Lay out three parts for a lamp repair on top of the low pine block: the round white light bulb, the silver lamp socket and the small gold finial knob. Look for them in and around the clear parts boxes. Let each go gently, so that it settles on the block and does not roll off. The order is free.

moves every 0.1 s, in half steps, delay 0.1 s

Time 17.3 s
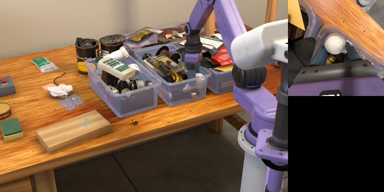C530 R548702625506600498465500406060e558599579

R498478499
R498454499
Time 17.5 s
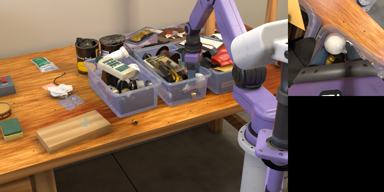C530 R548702625506600498465500406060e558599579

R497432503
R495420503
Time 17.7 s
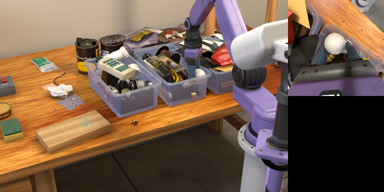C530 R548695625506600498465500406060e558596577

R491414502
R488414499
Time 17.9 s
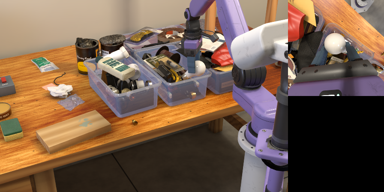C530 R547686625506600498465500406060e559592574

R477420492
R463428482500502500500
